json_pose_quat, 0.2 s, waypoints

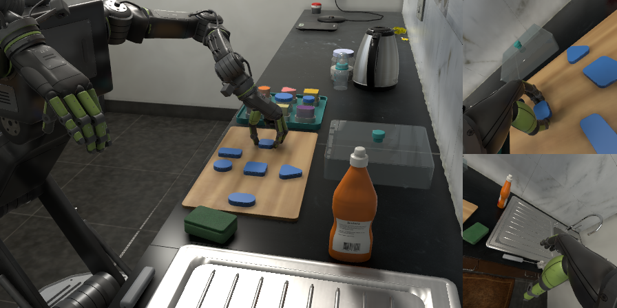R 452 -330 290, 0 0 -100, 100 0 0, 96, tips 15 -12 123, 21 106 124, 4 106 125, -13 107 122, -28 104 102. L 463 318 23, 0 0 -100, -96 -27 0, 36, tips 15 -20 125, 24 -71 126, 6 -72 126, -10 -40 66, -22 -39 60. Base. Camera 1033 -844 602, -46 78 -43, 87 50 -1
{"right": {"position": [0.452, -0.330, 0.290], "rotation": [0.001, -0.707, -0.707, 0.000], "gripper": 0.096, "thumb": [0.015, -0.012, 0.123], "index": [0.021, 0.106, 0.124], "middle": [0.004, 0.106, 0.125], "ring": [-0.013, 0.107, 0.122], "little": [-0.028, 0.104, 0.102]}, "left": {"position": [0.463, 0.318, 0.023], "rotation": [0.000, 0.797, -0.604, 0.000], "gripper": 0.036, "thumb": [0.015, -0.020, 0.125], "index": [0.024, -0.071, 0.126], "middle": [0.006, -0.072, 0.126], "ring": [-0.010, -0.040, 0.066], "little": [-0.022, -0.039, 0.060]}, "base": [0.000, 0.000, 0.000]}

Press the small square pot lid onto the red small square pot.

{"left": {"position": [0.463, 0.318, 0.021], "rotation": [0.002, 0.798, -0.603, -0.001], "gripper": 0.021, "thumb": [0.016, -0.034, 0.121], "index": [0.024, -0.068, 0.125], "middle": [0.006, -0.068, 0.124], "ring": [-0.010, -0.040, 0.064], "little": [-0.021, -0.039, 0.058]}}
